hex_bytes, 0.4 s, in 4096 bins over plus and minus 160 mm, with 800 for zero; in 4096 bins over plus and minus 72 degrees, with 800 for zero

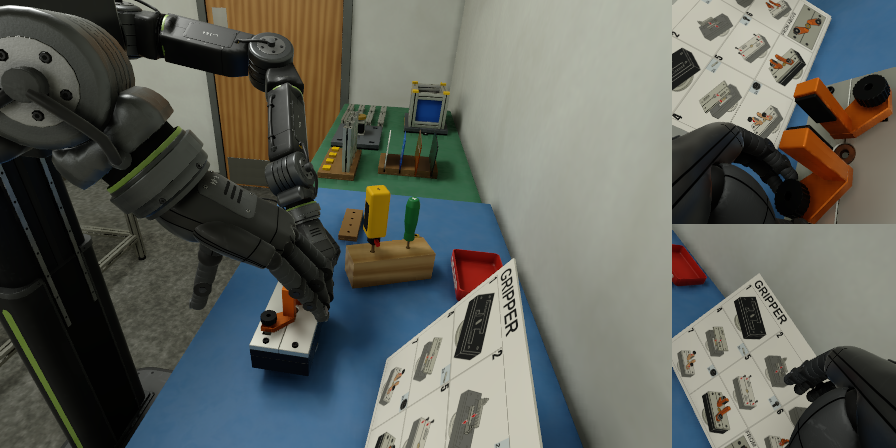R -58 222 249, 0 100 0, 100 0 10, 81, tips 13 -10 103, 18 89 104, 3 90 105, -11 90 102, -24 88 86. L -29 461 555, 0 100 1, -57 -1 82, 26, tips 11 -21 104, 20 -60 105, 6 -60 105, -8 -36 47, -18 -35 43. Base. Camera 570, 1 51 86, 100 -3 0

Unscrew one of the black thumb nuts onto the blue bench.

7F67FC8038008008000008008008008008008008008008008008008008008008007F57ED7FB8037F8AB1E848237747E07F38327F47FE8377F580281485D7FC81A84D800800800
